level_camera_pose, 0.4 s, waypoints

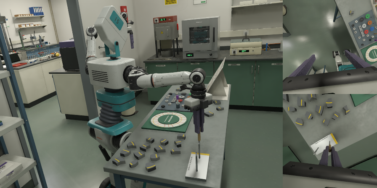R 218 527 947, 0 100 -1, 86 0 52, 11. L -152 242 2000, 0 100 0, 74 0 -67, 128. Base. Camera 1519, -3 32 95, 100 10 0
R554632487500600499586500552011 L462561750500600500574500433128 B500500500

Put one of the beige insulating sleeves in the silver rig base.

R554646487500600500586500552008 L462560750
